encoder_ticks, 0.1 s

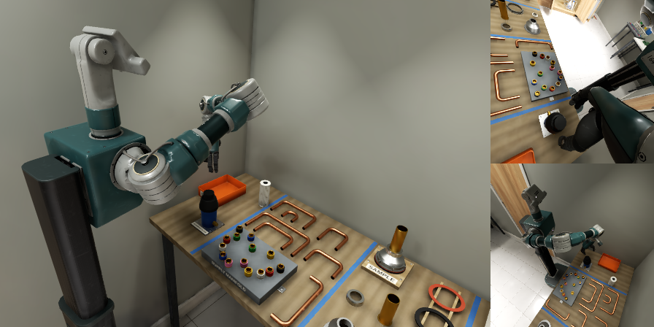R joints 115 9 -120 86 -51 91 31, 481 6 1144, 21 7 -98, -82 -53 -21, 65, tips 15 7 124, 24 87 125, 6 87 125, -10 40 66, -21 39 60. Torso joints 830. Base. Camera -329 -690 1711, 73 50 -47, 59 -81 5
3357,2155,683,3029,1467,3086,2404,65,15,7,124,24,87,125,6,87,125,-10,40,66,-21,39,60,830,0,0,2048

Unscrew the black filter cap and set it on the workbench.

3256,2116,689,2953,1480,3110,2428,66,15,6,124,24,88,125,6,87,125,-10,40,66,-21,39,60,828,0,0,2048
